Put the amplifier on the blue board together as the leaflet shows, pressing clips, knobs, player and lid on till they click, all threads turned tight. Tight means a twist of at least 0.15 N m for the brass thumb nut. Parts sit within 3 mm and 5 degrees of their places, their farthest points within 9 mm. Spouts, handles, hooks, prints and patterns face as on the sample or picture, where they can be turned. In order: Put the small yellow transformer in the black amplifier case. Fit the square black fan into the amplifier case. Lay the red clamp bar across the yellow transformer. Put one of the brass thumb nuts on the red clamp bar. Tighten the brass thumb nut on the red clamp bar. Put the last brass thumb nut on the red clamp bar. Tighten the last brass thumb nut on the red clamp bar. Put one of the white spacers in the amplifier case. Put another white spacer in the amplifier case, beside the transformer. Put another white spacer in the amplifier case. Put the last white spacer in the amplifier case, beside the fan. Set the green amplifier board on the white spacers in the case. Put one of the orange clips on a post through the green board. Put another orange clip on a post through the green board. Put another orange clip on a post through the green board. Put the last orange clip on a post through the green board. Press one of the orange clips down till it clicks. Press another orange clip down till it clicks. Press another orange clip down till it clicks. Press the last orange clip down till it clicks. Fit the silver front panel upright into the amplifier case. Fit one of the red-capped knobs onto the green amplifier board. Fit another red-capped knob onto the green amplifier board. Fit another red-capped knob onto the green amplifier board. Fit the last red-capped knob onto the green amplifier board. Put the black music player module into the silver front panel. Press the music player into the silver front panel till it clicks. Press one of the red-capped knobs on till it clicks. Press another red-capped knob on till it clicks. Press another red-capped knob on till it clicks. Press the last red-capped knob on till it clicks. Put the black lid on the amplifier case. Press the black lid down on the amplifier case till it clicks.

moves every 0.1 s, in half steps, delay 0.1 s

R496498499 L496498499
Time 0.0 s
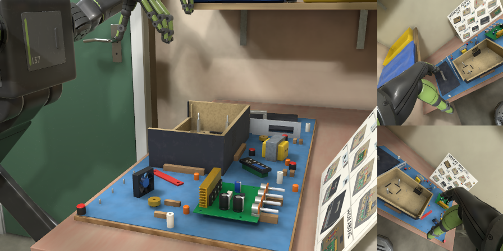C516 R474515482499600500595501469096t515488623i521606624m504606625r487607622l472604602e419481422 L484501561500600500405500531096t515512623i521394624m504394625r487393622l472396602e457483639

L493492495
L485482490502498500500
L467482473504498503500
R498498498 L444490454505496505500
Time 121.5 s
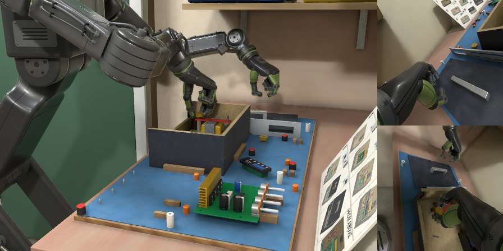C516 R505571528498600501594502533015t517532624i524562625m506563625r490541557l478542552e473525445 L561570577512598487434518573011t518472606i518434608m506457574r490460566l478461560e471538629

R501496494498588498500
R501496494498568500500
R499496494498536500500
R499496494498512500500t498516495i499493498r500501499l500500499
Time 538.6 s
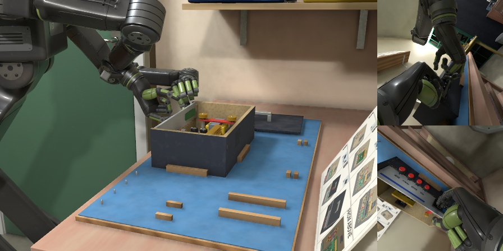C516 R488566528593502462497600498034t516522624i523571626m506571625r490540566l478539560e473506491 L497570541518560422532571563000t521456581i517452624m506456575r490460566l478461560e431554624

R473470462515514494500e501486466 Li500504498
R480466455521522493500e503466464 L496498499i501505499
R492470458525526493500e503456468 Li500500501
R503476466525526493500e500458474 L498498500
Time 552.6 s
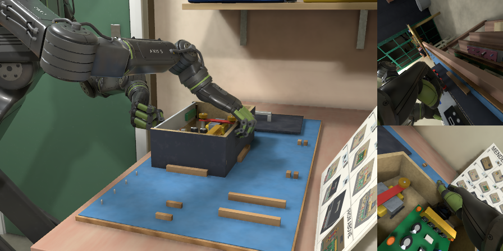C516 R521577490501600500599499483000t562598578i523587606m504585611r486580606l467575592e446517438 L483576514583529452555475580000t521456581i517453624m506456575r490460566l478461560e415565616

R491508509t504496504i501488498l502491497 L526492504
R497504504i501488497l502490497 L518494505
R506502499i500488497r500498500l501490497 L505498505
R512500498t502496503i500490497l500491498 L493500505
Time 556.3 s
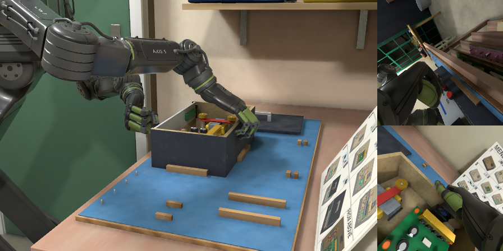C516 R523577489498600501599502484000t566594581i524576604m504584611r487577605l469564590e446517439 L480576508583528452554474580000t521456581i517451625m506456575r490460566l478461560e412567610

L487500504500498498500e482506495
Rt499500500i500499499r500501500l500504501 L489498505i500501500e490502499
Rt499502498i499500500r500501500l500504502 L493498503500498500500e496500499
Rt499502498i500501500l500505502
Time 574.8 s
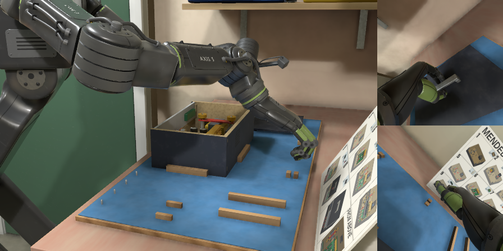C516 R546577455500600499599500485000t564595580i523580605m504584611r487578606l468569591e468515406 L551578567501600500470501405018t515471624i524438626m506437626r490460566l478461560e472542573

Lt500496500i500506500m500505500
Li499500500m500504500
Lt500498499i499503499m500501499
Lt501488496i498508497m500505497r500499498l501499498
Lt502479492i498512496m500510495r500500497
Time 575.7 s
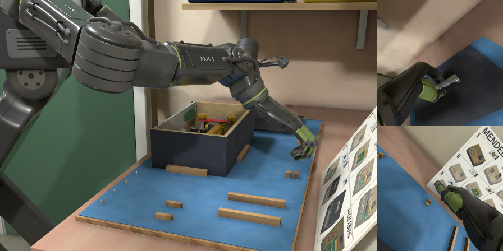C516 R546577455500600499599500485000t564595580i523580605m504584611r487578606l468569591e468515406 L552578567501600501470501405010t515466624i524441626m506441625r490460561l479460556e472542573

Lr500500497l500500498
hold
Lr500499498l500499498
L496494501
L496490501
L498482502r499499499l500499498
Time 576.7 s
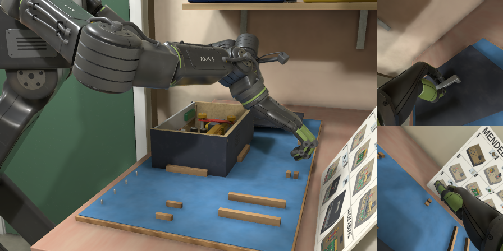C516 R546577455500600499599500485000t564595580i523580605m504584611r487578606l468569591e468515406 L551573567501600500469501405010t515466624i524442626m506441625r490459557l478459551e473540574

L498474502
L497486504
hold
L498494502
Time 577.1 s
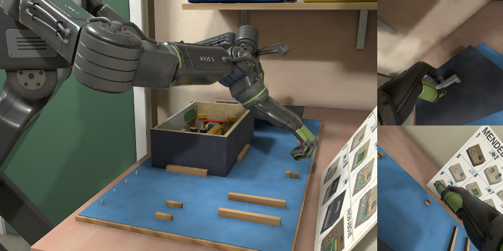C516 R546577455500600499599500485000t564595580i523580605m504584611r487578606l468569591e468515405 L551569567501600500470501405010t515466624i524442626m506441625r490458556l478459551e474540574

hold
hold
L498488502
L500482500
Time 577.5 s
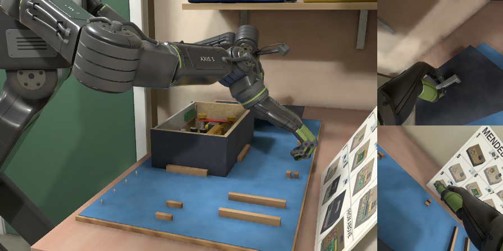C516 R546577455500600499599500485000t564595580i523580605m504584611r487578606l468569591e468515406 L551569567501600500470501405010t515466624i524442626m506441625r490458556l478459551e474539574

L504474499500502498500
L507468495501506496500
L511462491503508494500
L516460488503510492500
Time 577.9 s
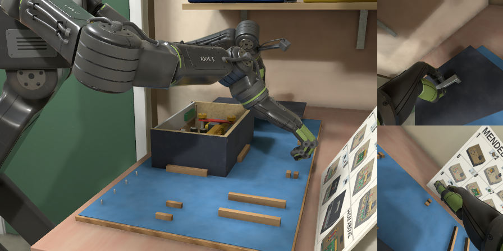C516 R546577455500600499599500485000t564595580i523580605m504584611r487578606l468569591e468515406 L553565566502600501467502406010t515466624i524442626m506441625r490458556l478459551e476537574

L518460484503516490500
L517460480503520490500
L509464481501522492500
L503466480499524494500
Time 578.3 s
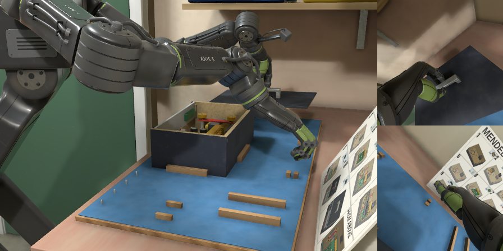C516 R546577455500600499599500485000t564595580i523580605m504584611r487578606l468569591e468515406 L557557562509600503456507410010t515466624i524442626m506441625r490458556l478459551e477536574

L493470481498528498500
L485472480498530498500
L479476475498530500500
L476478472498530500500e494510517
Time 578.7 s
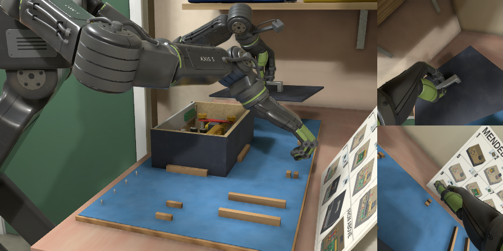C516 R546577455500600499599500485000t564595580i523580605m504584611r487578606l468569591e468515406 L556552558511599500438507422010t515466624i524442626m506441625r490458556l478459551e475538577

L470482469498530500500e492512517
L466486469498530502500e490512513
L467484465498532502500
L465484463498532502500
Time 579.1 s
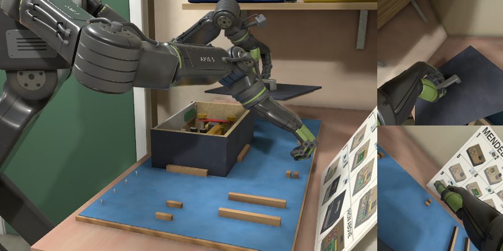C516 R546577455500600499599500485000t564595580i523580605m504584611r487578606l468569591e468515405 L550549550510599497422506437010t515466624i524442626m506441625r490458556l478459551e473541580

L463488460498530502500
L461488462498530502500e496502514
L459488460500530502500e504492529
L459488460500530500500e509482534
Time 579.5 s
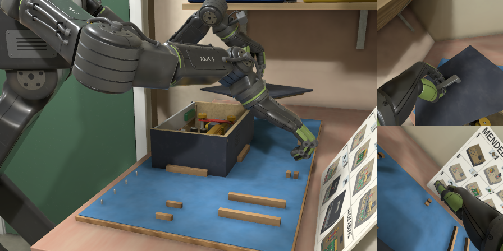C516 R546577455500600499599500485000t564595580i523580605m504584611r487578606l468569591e468515406 L542548541508599494410505457010t515466624i524442626m506441625r490458556l478459551e472542583

L458490458500532500500e511478534
L456490457500532500500e514472532
L456490457502530502500e516470527
L456490455502530502500e517468521
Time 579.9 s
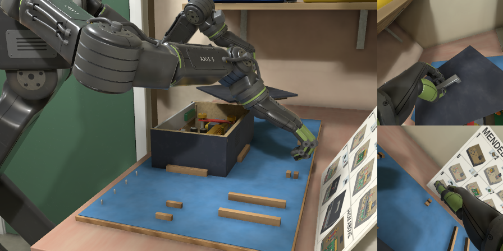C516 R546577455500600499599500485000t564595580i523580605m504584611r487578606l468569591e468515406 L533547532506600494402505479010t515466624i524442626m506441625r490458556l478459551e474537590

L454492455502530500500e511480508
L454494457502530500500e504492499
L454496455504532501500e510484499
L456496457504530499500e514478502
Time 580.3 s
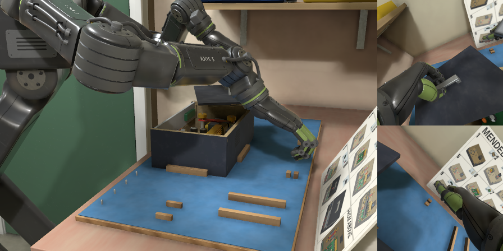C516 R546577455500600499599500485000t564595580i523580605m504584611r487578606l468569591e468515406 L524547522505600495400505502010t515466624i524442626m506441625r490458556l478459551e476533591

L457496460504528499500e514478502
L461498462502526500500e514476498
L467498465502524502500e513482492
L472498468504520501500e508492485
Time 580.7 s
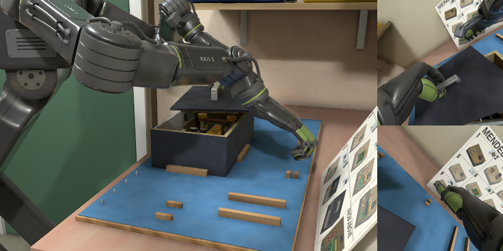C516 R546577455500600499599500485000t564595580i523580605m504584611r487578606l468569591e468516406 L516547513504600497403505523010t515466624i524442626m506441625r490458556l478459551e479529590

L476498468504514501500e507496479
L484498473502510500500
L489504480502506500500
L494508487502504500500
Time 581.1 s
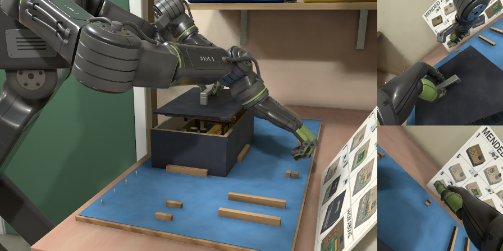C516 R546577455500600499599500485000t564595580i523580605m504584611r487578606l468569591e468515406 L512548506503600500406503533010t515466624i524442626m506441625r490458556l478459551e480528586

L495510493
L496508499
hold
hold
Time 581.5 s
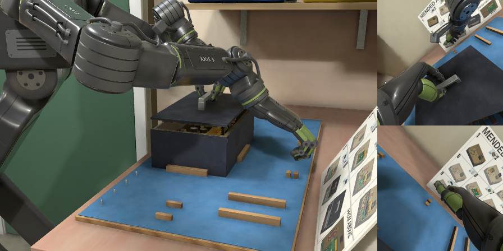C516 R546577455500600499599500485000t564595580i523580605m504584611r487578606l468569591e468515406 L511551504503600501406503534010t515466624i524442626m506441625r490458556l478459551e479529585

hold
L498496502
L496498501
L496502501
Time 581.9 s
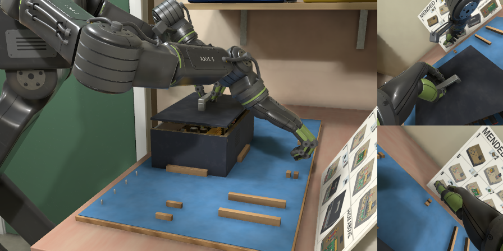C516 R546577455500600499599500485000t564595580i523580605m504584611r487578606l468569591e468515406 L511551504503600500406503534010t515466624i524442626m506441625r490458556l478459551e479530585

L496506501498500498500
L498510502
L498514502
L498510502
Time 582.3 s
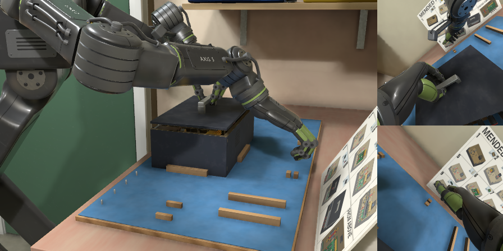C516 R546577455500600499599500485000t564595580i523580605m504584611r487578606l468569591e468515406 L511554504504600500406504534010t515466624i524442626m506441625r490458556l478459551e478531586

L498506502
hold
hold
L495500503
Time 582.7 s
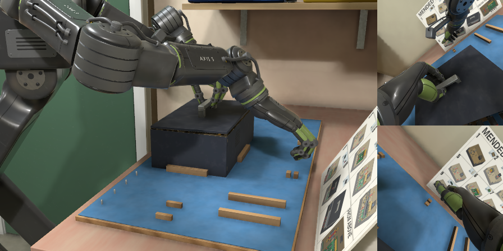C516 R546577455500600499599500485000t564595580i523580605m504584611r487578606l468569591e468515406 L511555504504600500406504534010t515467624i524442626m506441625r490458556l478459551e478532586

hold
L495500503
L495500503
hold
hold
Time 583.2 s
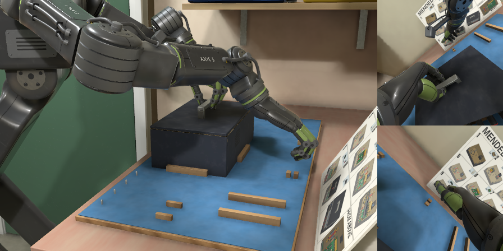C516 R546577455500600499599500485000t564595580i523580605m504584611r487578606l468569591e468515406 L511556505504600500406504534010t515466624i524442626m506441625r490458556l478459551e478532587

hold
L495498503t501488497i499507498m500506497
Lt500501500i500501500m500501500
Lt500502500i500498500m500498500
Lt500504500i500496500m500496500
Lt500510500i500489499m500490499r500501502l500501501
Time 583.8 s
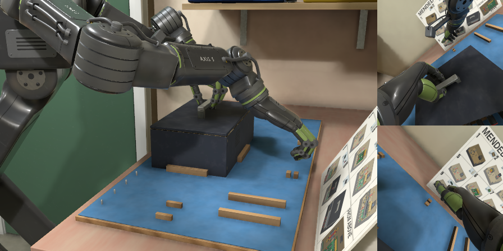C516 R546577455500600499599500485000t564595580i523580605m504584611r487578606l468569591e468515406 L511556505504600500406504534016t515469624i524438626m506438626r490458556l478459551e478532587

Lt500508500i499489499m500490499r500503503l500502505
Li499493499m500494500r500501506
Li500499500r500500504
Lr500501503l501500502
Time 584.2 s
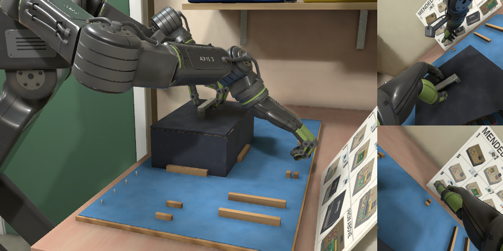C516 R546577455500600499599500485000t564595580i523580605m504584611r487578606l468569591e468515406 L510556505504600500406504534033t515477624i524429625m506429625r490460562l478461556e477532587

Lr500500502l501500502
Lr500500502
Lr500500502l500500502
Lr500500502
L498502502l500500502
L498510502
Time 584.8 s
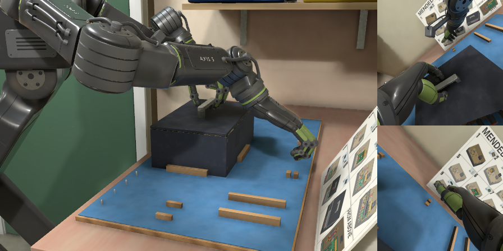C516 R546577455500600499599500485000t564595580i523580605m504584611r487578606l468569591e468515406 L510556505504600500406504534033t515477624i524429625m506429625r490460565l478461559e477532587

L498518502r500500501
L498522502
L497524504
L495524505
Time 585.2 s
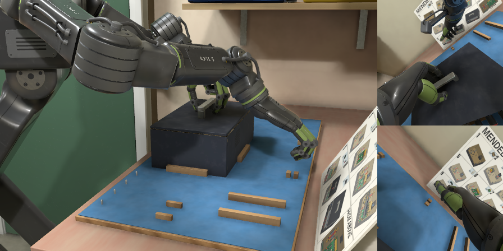C516 R546577455500600499599500485000t564595580i523580605m504584611r487578606l468569591e468515406 L510560505504600499406504534033t514477624i524429625m506429625r490460566l478461560e476534587

L495534507t501500501
L495540509
L495548509t501503502
L497552510
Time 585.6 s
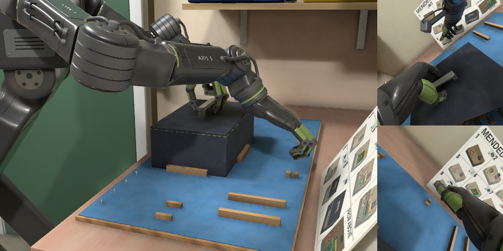C516 R546576455500600499599500485000t564595580i523580605m504584611r487578606l468569591e468515406 L509560505504600498406505534029t515473622i524429625m506429625r490460566l478461560e475535588

L499552510504498501500t501506502m500501500
Lt501500501i499503499m500503499r500500499l501500499
L501546506t501495500i499506499m500506499r500500497l501500497
L501532504t502489499i499508499m500509498e495506503
